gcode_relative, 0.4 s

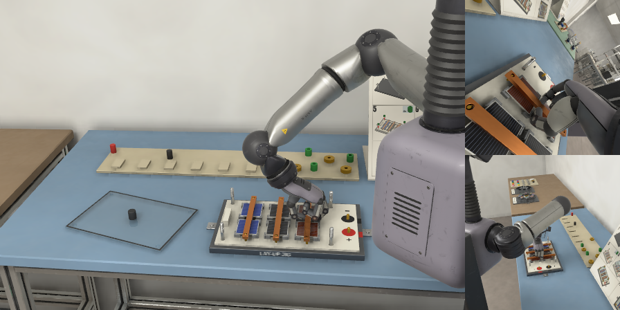R 372 -88 27, 0 0 -100, -77 -64 0, 3, tips 15 28 91, 16 48 92, 6 38 53, -9 36 47. Base. Camera -297 663 694, 69 -57 -45, -65 -75 -5

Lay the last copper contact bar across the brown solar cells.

G91 G1 X0.0 Y0.0 Z0.0 A0.0 B0.0 C0.0 S7.7
M100 (thumb) -0.9 -6.9 1.1
M100 (index) -0.5 7.4 2.3
